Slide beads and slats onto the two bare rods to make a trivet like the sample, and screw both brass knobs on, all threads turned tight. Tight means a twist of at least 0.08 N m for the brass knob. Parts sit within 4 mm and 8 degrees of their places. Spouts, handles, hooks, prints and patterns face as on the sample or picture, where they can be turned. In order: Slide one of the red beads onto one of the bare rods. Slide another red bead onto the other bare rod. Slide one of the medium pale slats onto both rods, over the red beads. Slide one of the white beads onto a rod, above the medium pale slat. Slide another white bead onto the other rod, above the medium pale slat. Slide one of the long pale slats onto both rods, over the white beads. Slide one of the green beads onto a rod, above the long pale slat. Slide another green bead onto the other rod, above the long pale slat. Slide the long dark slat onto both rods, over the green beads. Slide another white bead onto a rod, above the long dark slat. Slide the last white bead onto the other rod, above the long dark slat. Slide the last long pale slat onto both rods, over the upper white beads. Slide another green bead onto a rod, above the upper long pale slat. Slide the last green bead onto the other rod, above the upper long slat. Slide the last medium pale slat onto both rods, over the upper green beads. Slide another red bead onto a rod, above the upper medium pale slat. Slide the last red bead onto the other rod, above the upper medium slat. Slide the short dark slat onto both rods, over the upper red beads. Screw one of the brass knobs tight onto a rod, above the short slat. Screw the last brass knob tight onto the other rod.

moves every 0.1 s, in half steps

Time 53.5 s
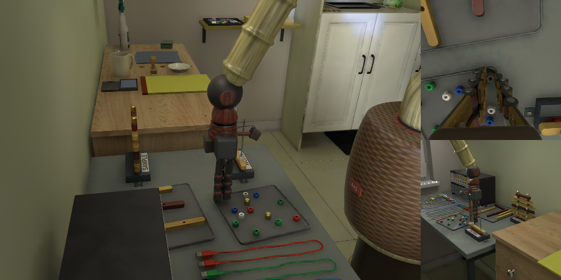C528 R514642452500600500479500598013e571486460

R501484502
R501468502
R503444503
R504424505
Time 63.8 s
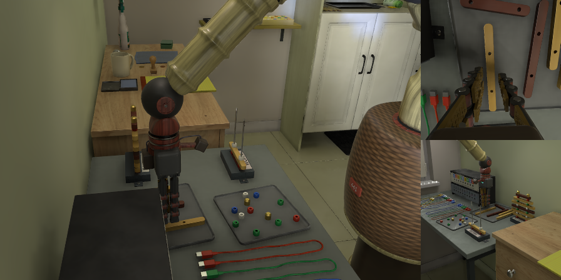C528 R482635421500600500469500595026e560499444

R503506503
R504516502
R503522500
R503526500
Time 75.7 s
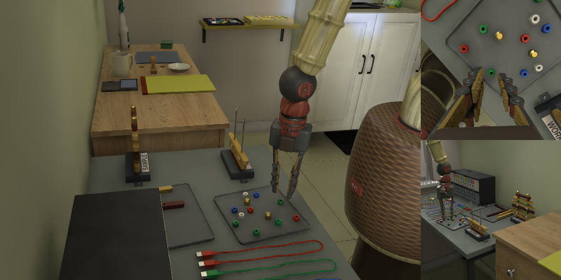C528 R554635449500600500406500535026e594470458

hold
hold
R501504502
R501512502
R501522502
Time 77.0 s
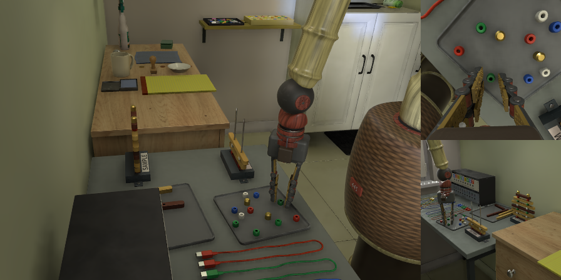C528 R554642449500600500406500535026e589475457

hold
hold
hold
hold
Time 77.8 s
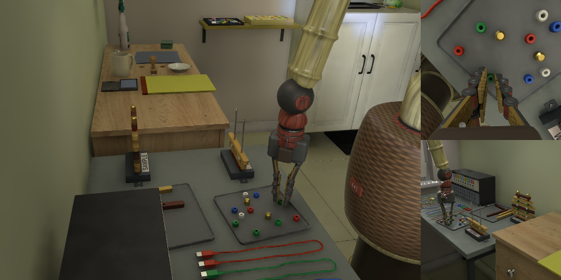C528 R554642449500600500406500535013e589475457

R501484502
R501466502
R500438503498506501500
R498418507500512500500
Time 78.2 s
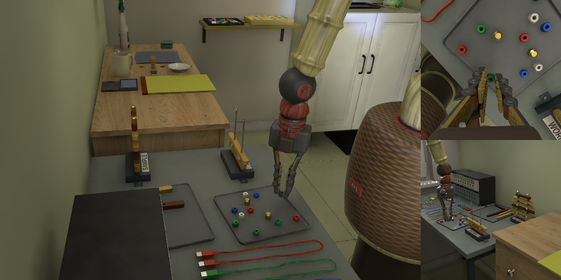C528 R553634449499600500407499538013e594470458

R496410511500524500500
R491414515499534498500
R486416521499538498500
R483420527502540499500
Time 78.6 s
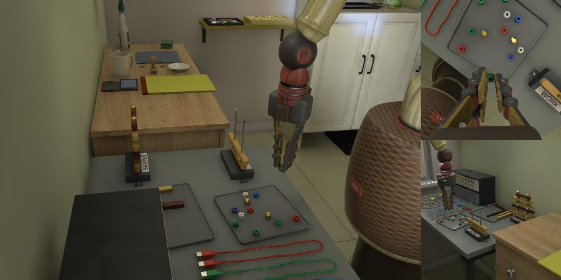C528 R551616453499600499419500559013e606460462

R479424535502540499500
R474430541502540499500
R469436548500540500500
R467444555500540500500
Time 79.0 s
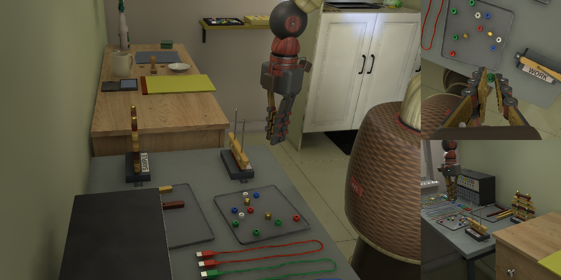C528 R546602461500600499440500580013e614454467

R464452560502540499500
R459458564502540499500
R461462566502538499500
R459464567501538502500
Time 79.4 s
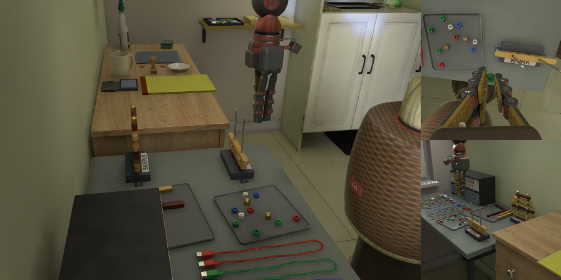C528 R537593475500600499465501594013e613453471

R460468568501532502500
R461476566501524502500
R473496546503512500500
R486512524
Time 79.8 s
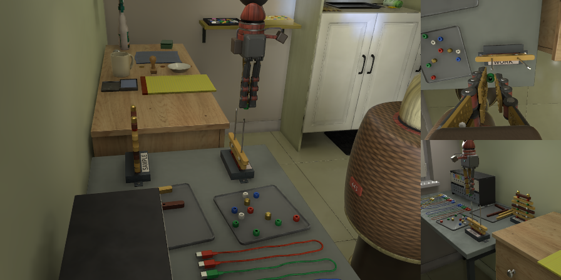C528 R530590486500600499479501598013e609454476

R498512507
hold
hold
hold
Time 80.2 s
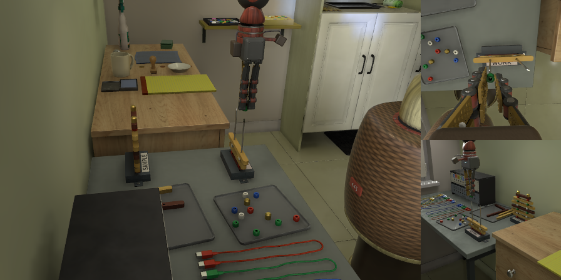C528 R529592486500600500479499598013e608454476

hold
hold
R502498499
hold
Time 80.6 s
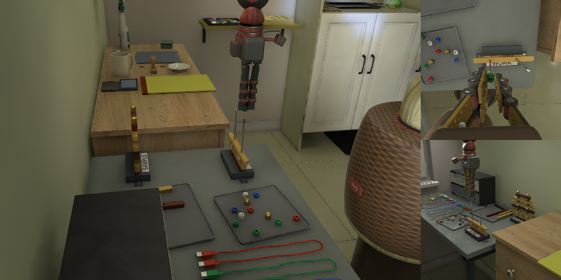C528 R529592486500600500479500598013e608454476

hold
hold
R503508500
R503518500
R502524499
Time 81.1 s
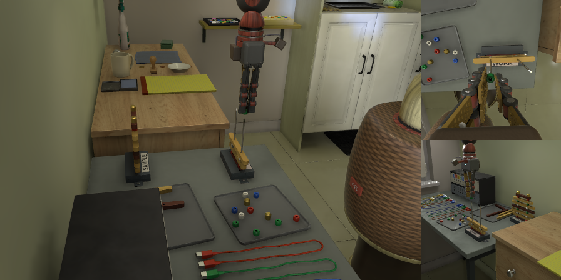C528 R529595486500600500479500598013e607455476

R500522500
R503520500
R503518500
R503530500
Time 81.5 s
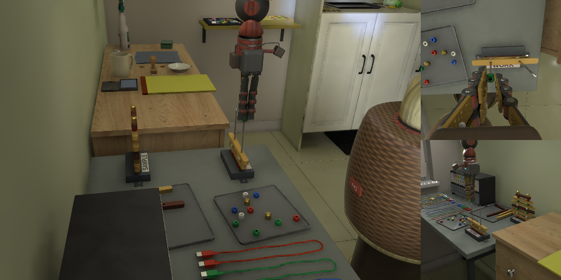C528 R529600486500600500479500598013e604457476

R503548500
R506574501
R508606501
R498584501
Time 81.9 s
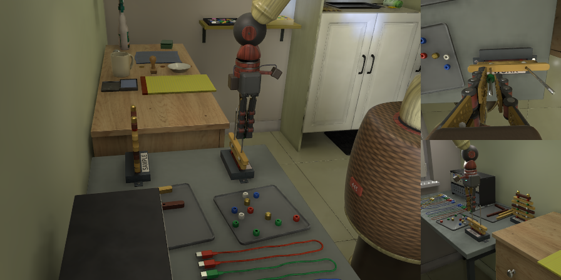C528 R529616486501600500479500598013e595464478

R503562500
R506540501
R506522501498500501513
R503508500
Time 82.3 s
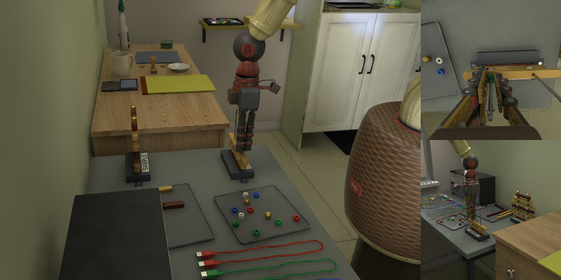C528 R529624486500600500479500598013e589469479

hold
hold
hold
hold
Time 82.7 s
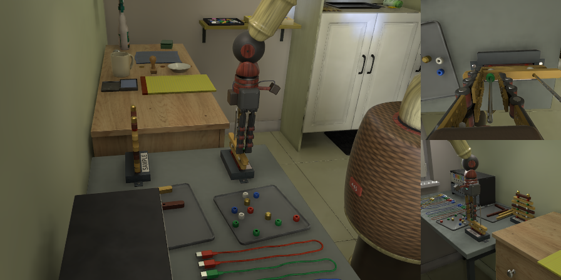C528 R529625486500600500479500598026e588469479

hold
hold
R502484499
R502466499
R503438500
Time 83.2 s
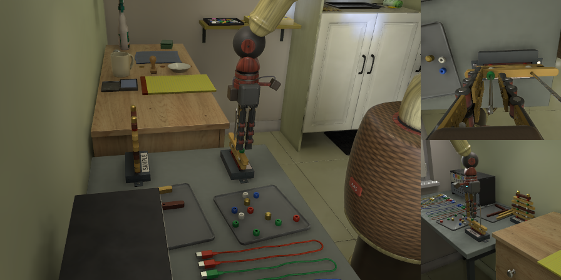C528 R529622486500600500479500598026e590468478

R503414500
R500394500
R499390496
R497398471
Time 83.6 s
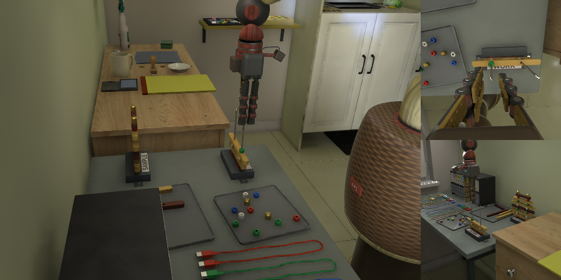C528 R529599485499600500479500598026e602458477

R493416441
R491448412
R488476394
R487492386500500500500
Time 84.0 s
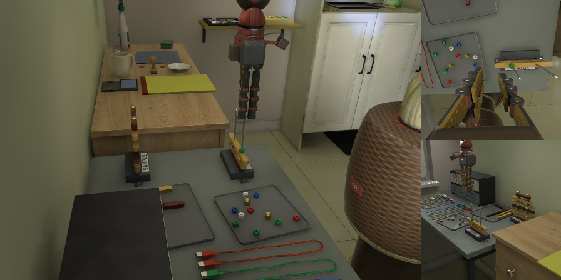C528 R527590466500600500479500598026e608454470

R487496386
R490502387
R490512390
R492534398
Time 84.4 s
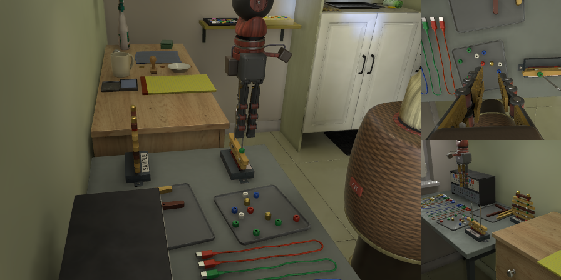C528 R525592442500600501479499598026e605456461

R492560411
R494584430
R494598448
R499606467
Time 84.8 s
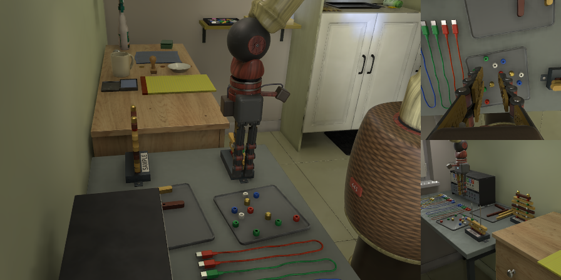C528 R523610428500600501479499598026e594464452

R498608478
R502604490
R502594496
R504568499
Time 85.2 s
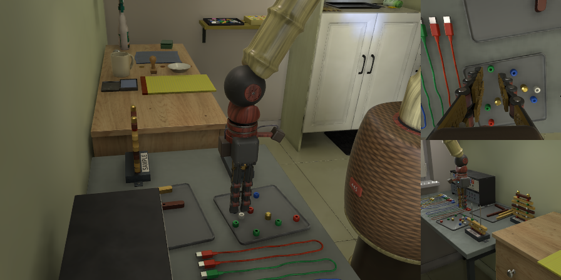C528 R523629426501600500479500598026e582476447

R503542500
R501518502
R503504503
hold
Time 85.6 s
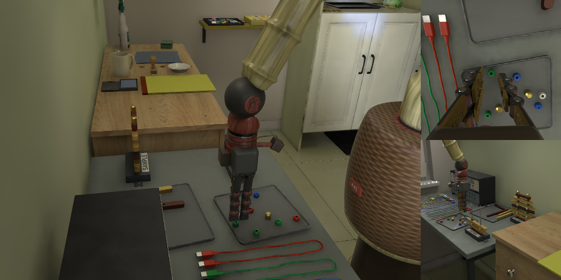C528 R523635425500600500479500598026e580480446

hold
hold
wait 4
R503502503
R501510504
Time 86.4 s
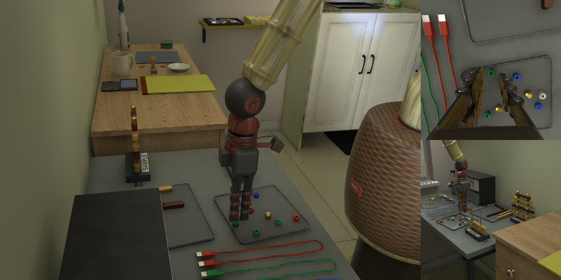C528 R523636426500600500479500598026e579480446

R502522506
R503528503
R503524503
R501514502
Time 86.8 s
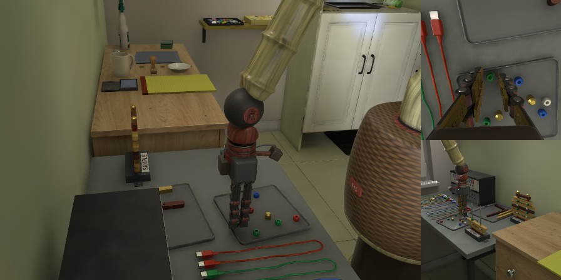C528 R523641426500600500479500598026e577484445

R503506503
hold
hold
R501496502500502500474
hold
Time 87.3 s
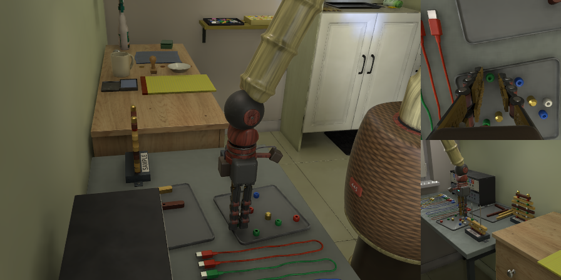C528 R523642426500600500479500598026e576485445

R501498502500500500500
hold
hold
hold
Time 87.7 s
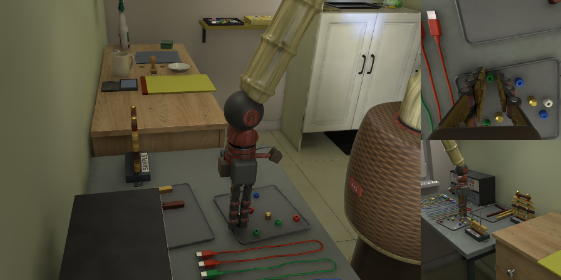C528 R523642426500600500479500598016e576485445

hold
hold
hold
hold
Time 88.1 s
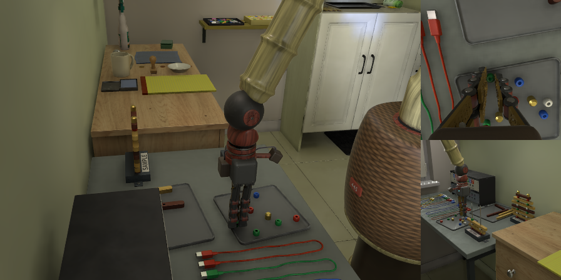C528 R523642426500600500479500598013e576485445

hold
hold
R501484502
R503470503
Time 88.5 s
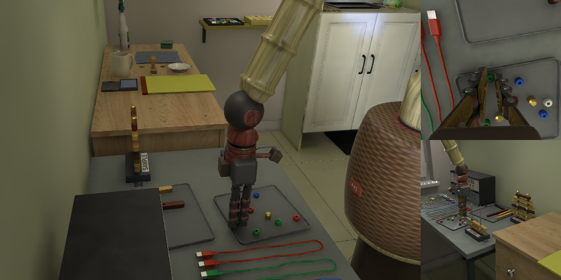C528 R523642426500600500479500598013e577484445

R503444503
R502422506
R500404513
R501398523
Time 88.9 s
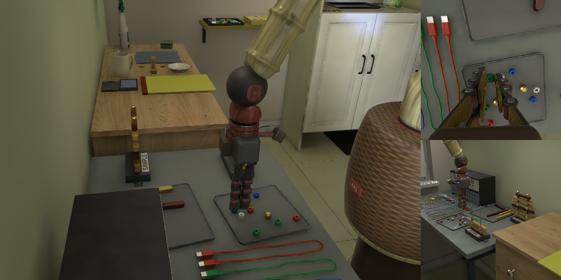C528 R523627427499600500479500598013e584475448

R502396534
R501400546
R504408559
R501418571
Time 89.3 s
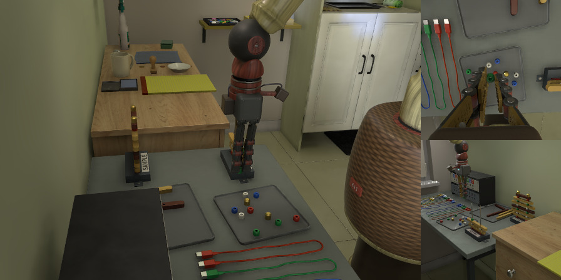C528 R523607436499600499479500598013e595463456

R503430583
R503442593
R505454601
R505466604
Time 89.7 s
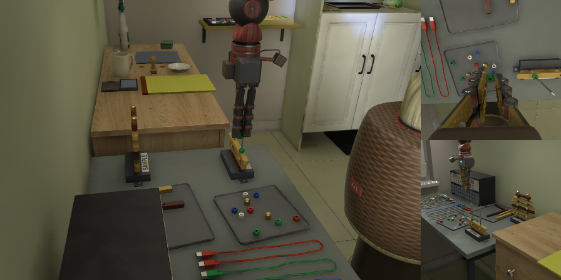C528 R524595452500600499479501598013e603457465

R505476607
R504482610
R504484610
R506484609
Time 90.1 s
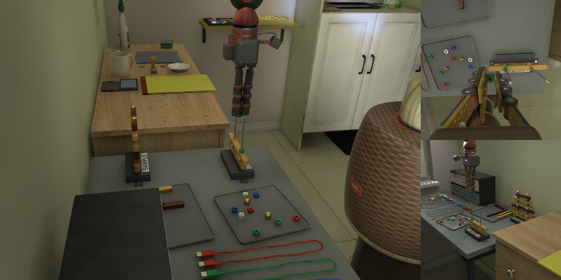C528 R524590477500600499479501598013e605455473

R506484609
R506486609
R504494600
R504504584
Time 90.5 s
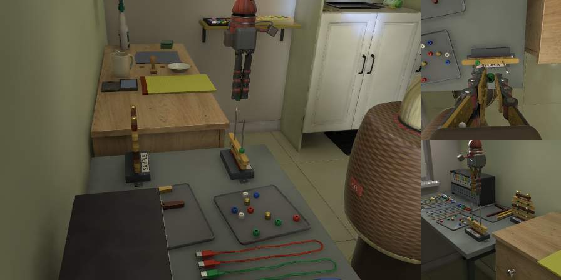C528 R525588499500600499479501598013e606455481

R503514554
R505520525
R504512505
hold
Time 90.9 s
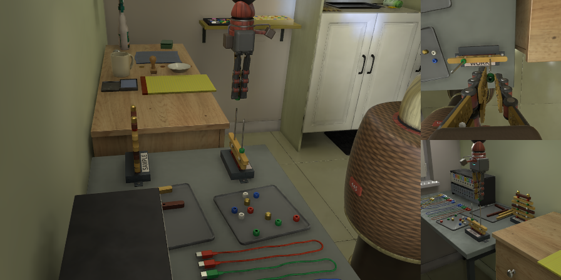C528 R525592506500600500479500598013e604457484

R502496499
hold
R503500500
R502508499
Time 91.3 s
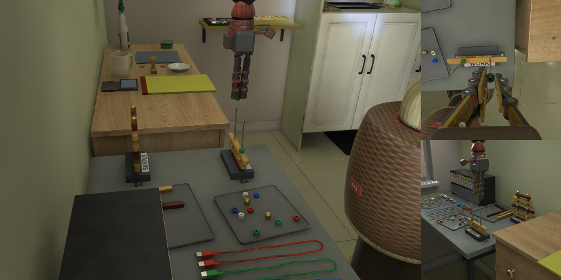C528 R525592506500600500479500598013e604457484

R502518499
R502524499
R502524499
R502520499
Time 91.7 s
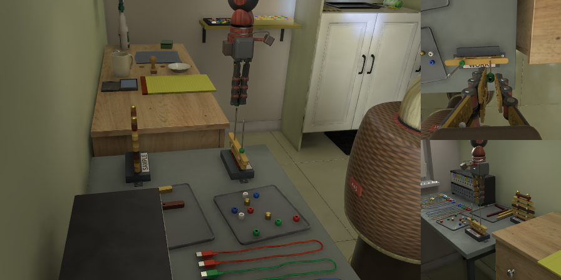C528 R525597506500600500479500598013e601459485

R503518500
R503530500
R502546499
R503570497
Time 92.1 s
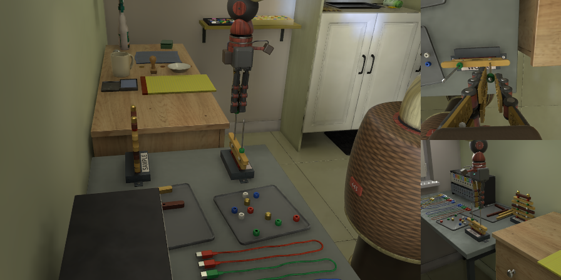C528 R525602506500600500479500598013e597462486

R500582500
R503580500
R504564499
R504542499
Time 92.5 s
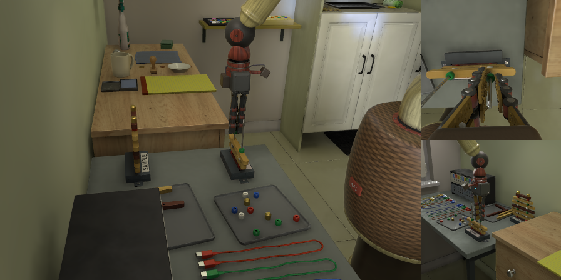C528 R525621506501600500479500598013e588470488

R502524499500500503513
hold
R503500497500500500500
hold
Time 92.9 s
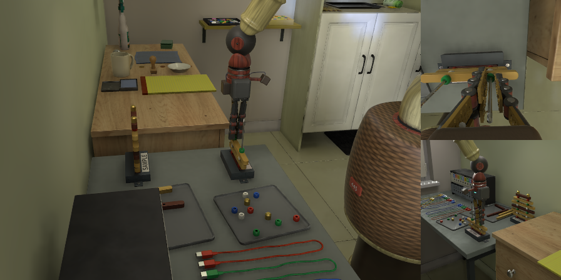C528 R525625506500600500479500598015e586472489

hold
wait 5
R503496497
hold
hold
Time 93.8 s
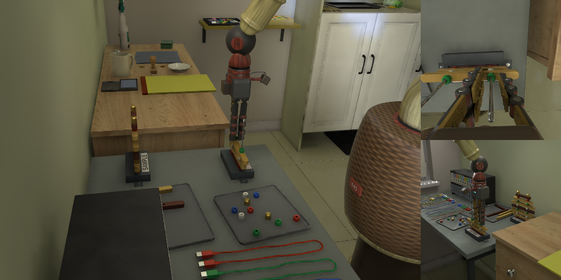C528 R525625506500600500479500598026e586472489

hold
R502484499
R502466499
R502438499
R504414499
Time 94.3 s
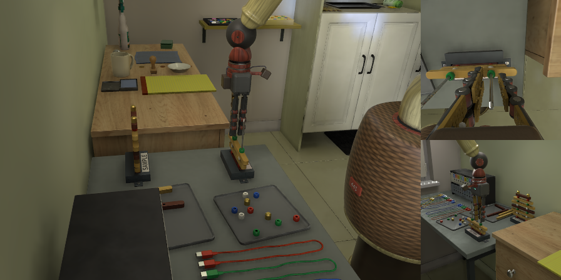C528 R525618506500600500479500598026e590468488

R502394499
R499388496500500500497
R481398477
R463416455
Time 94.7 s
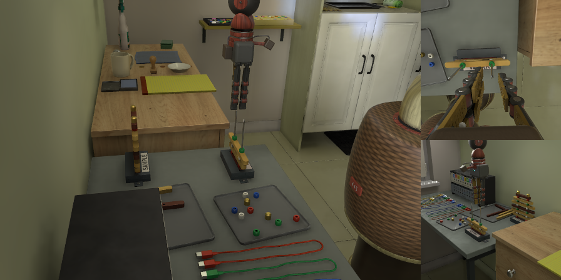C528 R525599505499600500479500598026e601458484

R443448433
R430474418
R428494412
R426496413
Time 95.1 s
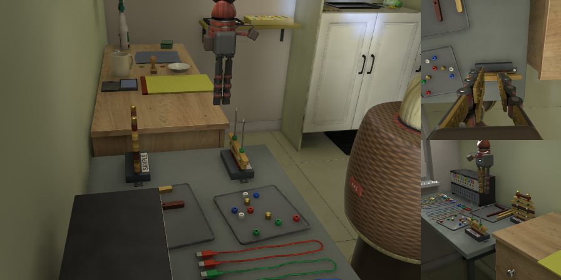C528 R512590490500600500479500598023e595460477

R429498413498498501500
R429496413
R429496413
R428498412
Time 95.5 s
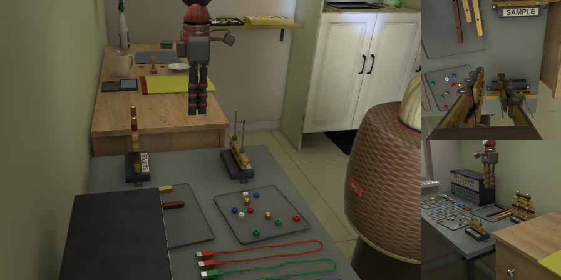C528 R495589469500600500479500598023e584466470

R426498413
R428498414
R428498414
R430504418498498501500
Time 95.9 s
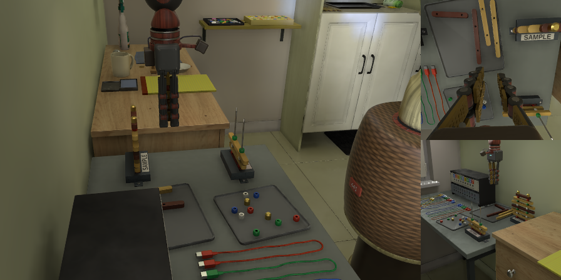C528 R479589451500600500478500598023e573475461

R440526430
R454556447
R476586471
R494604492
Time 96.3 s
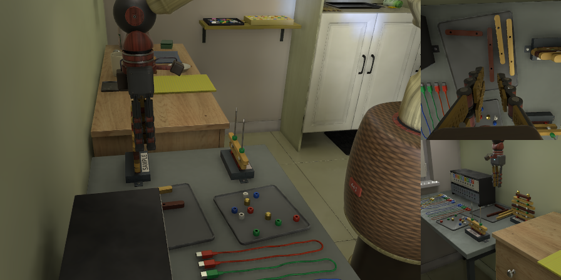C528 R468598438501600500478500597023e562488455

R503612503
R504610505
R504604505
R504594505
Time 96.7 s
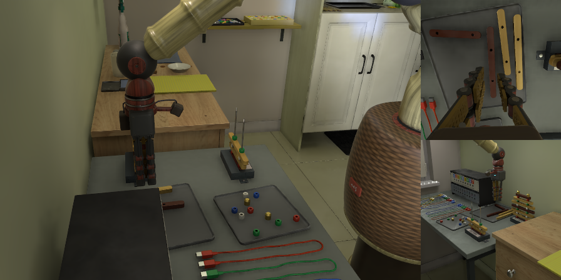C528 R468624438501600500478500597023e556499454

R504568505
R503540503
R503514503
hold
